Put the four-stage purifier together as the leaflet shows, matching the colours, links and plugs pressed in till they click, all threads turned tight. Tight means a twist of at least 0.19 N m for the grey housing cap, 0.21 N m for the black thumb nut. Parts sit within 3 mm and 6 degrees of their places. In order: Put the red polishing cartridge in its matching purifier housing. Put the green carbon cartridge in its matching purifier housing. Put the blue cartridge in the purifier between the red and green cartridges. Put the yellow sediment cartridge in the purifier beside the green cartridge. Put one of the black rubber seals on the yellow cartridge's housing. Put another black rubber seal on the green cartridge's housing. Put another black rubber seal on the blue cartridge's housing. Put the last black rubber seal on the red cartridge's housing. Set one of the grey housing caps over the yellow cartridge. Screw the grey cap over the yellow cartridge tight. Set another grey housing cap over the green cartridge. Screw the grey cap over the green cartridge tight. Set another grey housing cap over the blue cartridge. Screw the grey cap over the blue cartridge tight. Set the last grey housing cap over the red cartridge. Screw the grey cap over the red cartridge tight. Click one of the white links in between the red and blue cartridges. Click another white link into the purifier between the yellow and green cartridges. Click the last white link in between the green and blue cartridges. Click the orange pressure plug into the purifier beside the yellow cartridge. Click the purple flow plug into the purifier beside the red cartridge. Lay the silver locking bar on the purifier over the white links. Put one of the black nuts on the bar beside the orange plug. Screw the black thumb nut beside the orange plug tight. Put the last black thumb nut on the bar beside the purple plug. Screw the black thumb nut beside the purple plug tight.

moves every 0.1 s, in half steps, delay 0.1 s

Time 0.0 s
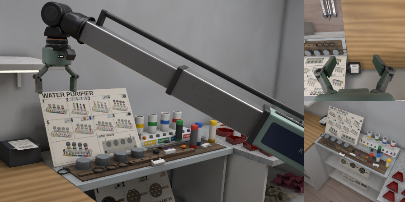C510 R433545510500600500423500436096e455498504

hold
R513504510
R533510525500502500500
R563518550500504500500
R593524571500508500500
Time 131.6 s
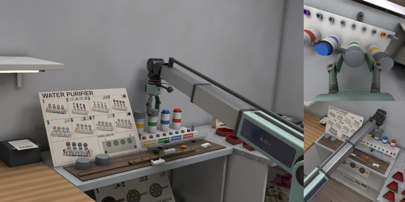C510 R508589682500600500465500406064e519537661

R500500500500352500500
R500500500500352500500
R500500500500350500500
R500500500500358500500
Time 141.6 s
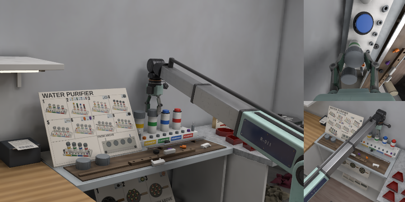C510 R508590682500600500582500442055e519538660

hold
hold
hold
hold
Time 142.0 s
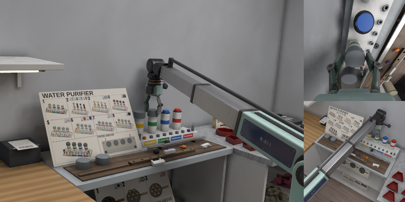C510 R507590682500600500582500442064e519538661

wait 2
R500500500500542500500
R500500500500586500500
R500500500500618500500
R500500500500630500500
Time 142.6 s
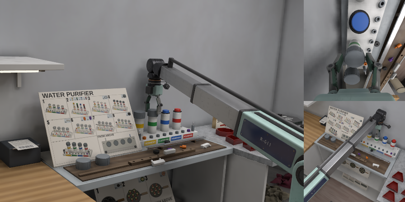C510 R507590682500600500563500422064e519538661

R500500500500632500500
R500500500500632500500
R500500500500632500500
R500500500500634500500
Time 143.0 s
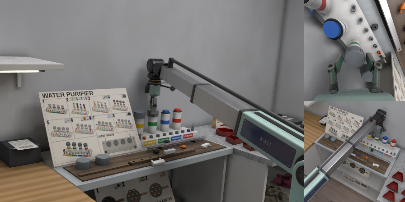C510 R507590682500600500493500400064e519538661

R500500500500634500500
R500500500500634500500
R500500500500632500500
R500500500500632500500
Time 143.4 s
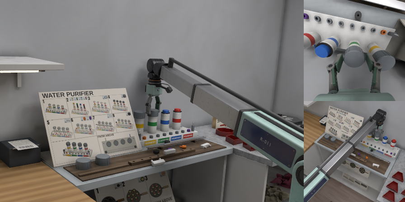C510 R507590682500600500426500433064e519538661

R500500500500634500500
R500500500500634500500
R500500500500634500500
R500500500500632500500
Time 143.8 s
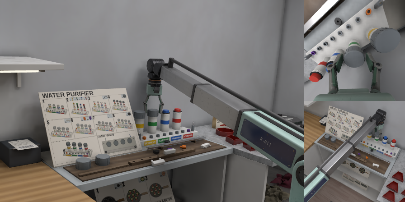C510 R507590682500600500400500503064e519538660

R500500500500632500500
R500500500500626500500
R500500500500592500500
hold
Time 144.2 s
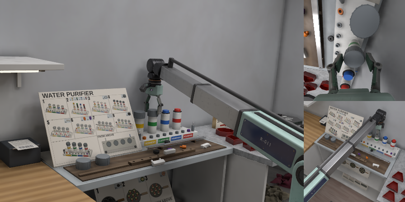C510 R507590682500600500428500570064e519538660

hold
hold
hold
R500500500500500500500
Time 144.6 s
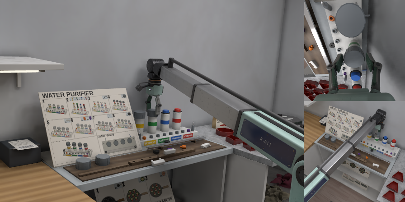C510 R507590682500600500439500579064e519538660

hold
R500500500500500500460
R500500500500500500460
R500500500500500500460
R500500500500500500460
R500500500500500500490
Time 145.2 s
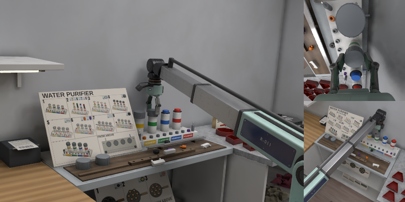C510 R507590682500600500439500579054e519538660

R500500500500500500490
R500500500500500500490
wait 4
R500500500500458500500
R500500500500416500500
R500500500500382500500
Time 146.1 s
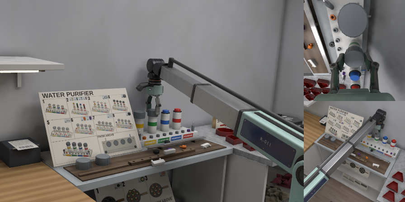C510 R507590682500600500425500566054e519538660

R500500500500370500500
R500500500500368500500
R500500500500366500500
R500500500500366500500
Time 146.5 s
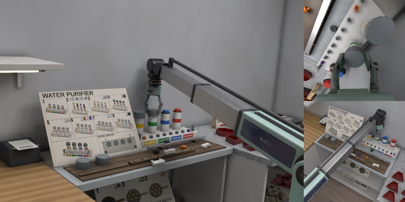C510 R507589682500600500400500498054e519537660

R500500500500366500500
R500500500500368500500
R500500500500368500500
R500500500500366500500
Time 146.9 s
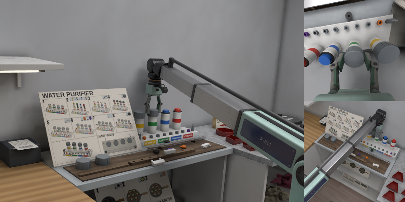C510 R508589682500600500429500430054e519537660

R500500500500366500500
R500500500500366500500
R500500500500366500500
R500500500500366500500
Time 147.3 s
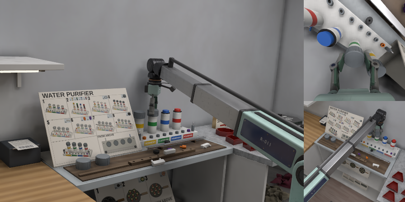C510 R508589682500600500498500400054e519537660

R500500500500366500500
R500500500500366500500
R500500500500374500500
R500500500500410500500
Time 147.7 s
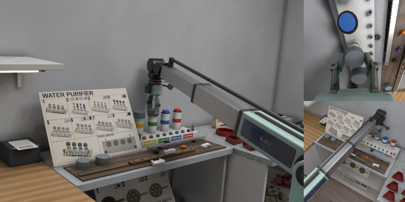C510 R508589682500600500567500426054e520537660

R500500500500450500500
hold
hold
hold
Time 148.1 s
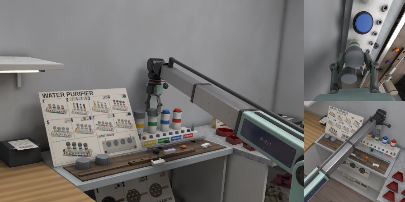C510 R508589682500600500582500442054e520537661

hold
R500500500500500500510
hold
hold
hold
